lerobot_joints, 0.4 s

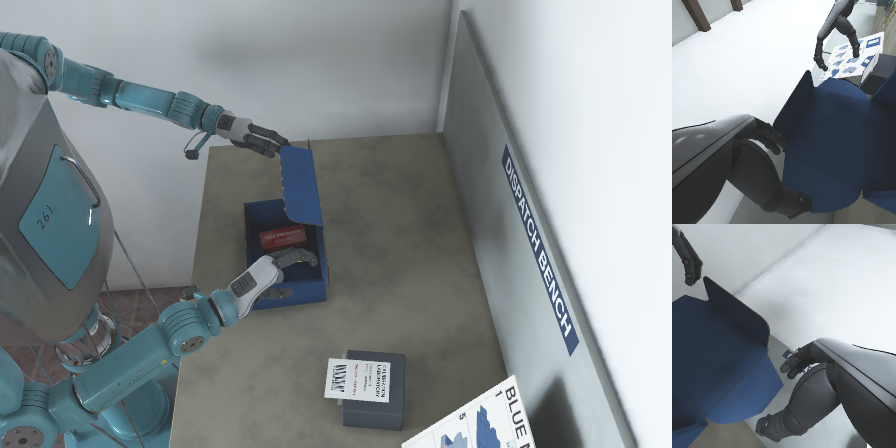R joints 14 19 -25 106 28 -18 -5, 539 -74 193, 67 41 -62, 52 33 79, 68, tips 15 5 124, 21 88 126, 4 89 125. L joints -7 47 -10 123 11 -12 5, 481 250 205, 80 -6 -59, -46 58 -68, 69, tips 15 -5 124, 21 -89 125, 5 -89 125. Torso joints 416. Base. Camera 634 -677 1046, -2 65 -76, 100 -1 -3
{"right_j1.pos": 13.7, "right_j2.pos": 19.4, "right_j3.pos": -25.4, "right_j4.pos": 106.4, "right_j5.pos": 27.8, "right_j6.pos": -17.8, "right_j7.pos": -5.4, "right_grip.pos": 71, "right_thumb_x.pos": 15.1, "right_thumb_y.pos": 5.1, "right_thumb_z.pos": 124.5, "right_index_x.pos": 21.1, "right_index_y.pos": 88.3, "right_index_z.pos": 125.5, "right_middle_x.pos": 4.4, "right_middle_y.pos": 88.8, "right_middle_z.pos": 125.2, "left_j1.pos": -6.9, "left_j2.pos": 46.6, "left_j3.pos": -9.9, "left_j4.pos": 122.9, "left_j5.pos": 11.4, "left_j6.pos": -12.3, "left_j7.pos": 5.4, "left_grip.pos": 72, "left_thumb_x.pos": 15.1, "left_thumb_y.pos": -5.0, "left_thumb_z.pos": 124.2, "left_index_x.pos": 21.2, "left_index_y.pos": -89.1, "left_index_z.pos": 125.0, "left_middle_x.pos": 4.6, "left_middle_y.pos": -89.0, "left_middle_z.pos": 125.0, "t1.pos": 416.3, "forward.pos": 0.0, "left.pos": 0.0, "turn_left.pos": 0.0}

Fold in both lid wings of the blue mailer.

{"right_j1.pos": 19.7, "right_j2.pos": 19.8, "right_j3.pos": -26.3, "right_j4.pos": 101.7, "right_j5.pos": 26.8, "right_j6.pos": -18.4, "right_j7.pos": -7.0, "right_grip.pos": 72, "right_thumb_x.pos": 15.1, "right_thumb_y.pos": 4.9, "right_thumb_z.pos": 123.9, "right_index_x.pos": 21.1, "right_index_y.pos": 88.4, "right_index_z.pos": 125.4, "right_middle_x.pos": 4.4, "right_middle_y.pos": 89.0, "right_middle_z.pos": 125.2, "left_j1.pos": -6.5, "left_j2.pos": 45.6, "left_j3.pos": -5.4, "left_j4.pos": 115.9, "left_j5.pos": 19.5, "left_j6.pos": -7.9, "left_j7.pos": 13.3, "left_grip.pos": 72, "left_thumb_x.pos": 15.4, "left_thumb_y.pos": -5.1, "left_thumb_z.pos": 124.1, "left_index_x.pos": 21.3, "left_index_y.pos": -88.9, "left_index_z.pos": 125.0, "left_middle_x.pos": 3.8, "left_middle_y.pos": -88.5, "left_middle_z.pos": 125.0, "t1.pos": 416.3, "forward.pos": 0.1, "left.pos": 0.2, "turn_left.pos": 0.0}
